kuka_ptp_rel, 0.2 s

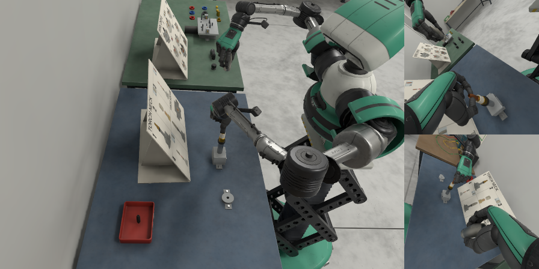R joints 78 96 -61 123 116 -66 -29, 375 -295 264, 1 1 -100, 58 81 1, 21, tips 15 28 124, 24 64 125, 6 64 125, -10 43 56, -22 42 51. L joints 100 39 -100 106 115 -52 -40, 404 -5 167, 1 0 -100, 13 99 1, 0, tips 18 -36 107, 19 -57 109, 7 -45 63, -10 -43 56, -22 -42 51. Torso joints 309. Base. Camera 570 863 973, -8 -72 -69, -100 3 8

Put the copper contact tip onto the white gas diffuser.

R: PTP_REL {A1 -0.08, A2 -0.11, A3 -0.06, A4 -0.02, A5 -0.13, A6 0.07, A7 0.06}
R: GRIP(5.8)
L: PTP_REL {A1 -4.28, A2 -7.35, A3 4.72, A4 -11.40, A5 7.15, A6 -16.33, A7 -24.68}
L: GRIP(0.0)
